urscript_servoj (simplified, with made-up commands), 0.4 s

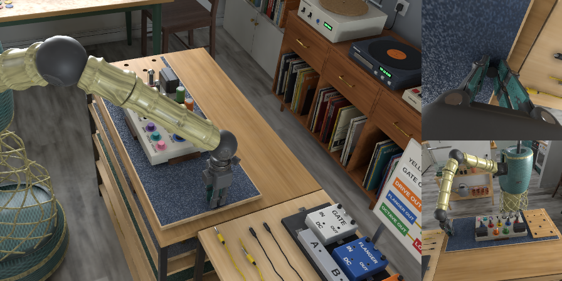R joints 137 43 -5 78 -34 -53 -17, 744 -697 39, 1 -1 -100, 6 -100 1, 21. Torso joints 597. Base. Camera 305 -1494 1096, 33 67 -67, 92 -38 8
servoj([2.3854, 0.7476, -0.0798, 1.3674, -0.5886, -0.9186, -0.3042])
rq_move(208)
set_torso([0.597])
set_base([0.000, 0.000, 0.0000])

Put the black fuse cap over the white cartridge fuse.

servoj([2.4407, 0.7455, -0.0893, 1.4125, -0.6122, -0.9298, -0.3248])
rq_move(235)
set_base([0.000, 0.000, -0.0001])
